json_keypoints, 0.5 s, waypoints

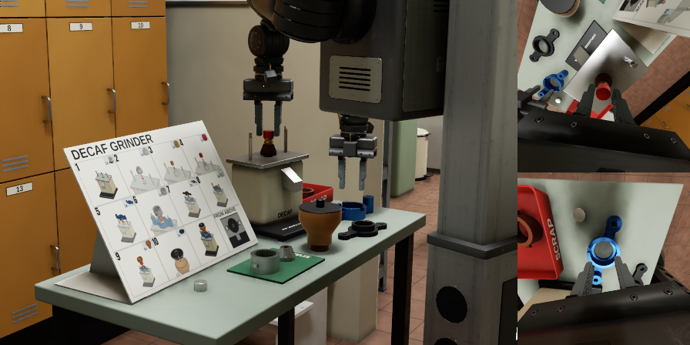R 452 -258 84, 0 1 -100, -85 -52 0, 38. L 524 -44 231, 0 0 -100, 77 63 0, 31. Base. Camera -814 1095 510, 75 -62 -21, -64 -77 0
{"right": {"points": [452.7, -258.5, 203.6, 477.0, -242.6, 83.6, 427.8, -272.9, 83.5]}, "left": {"points": [523.5, -43.5, 350.9, 543.2, -27.6, 230.9, 503.9, -59.7, 230.9]}, "base": [0.0, 0.0, 0.000]}

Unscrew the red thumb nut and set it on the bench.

{"right": {"points": [452.5, -258.5, 203.4, 477.1, -243.0, 83.5, 427.8, -273.0, 83.4]}, "left": {"points": [523.7, -43.8, 350.7, 545.2, -57.0, 230.6, 501.9, -30.6, 230.7]}, "base": [0.1, 0.0, -0.001]}
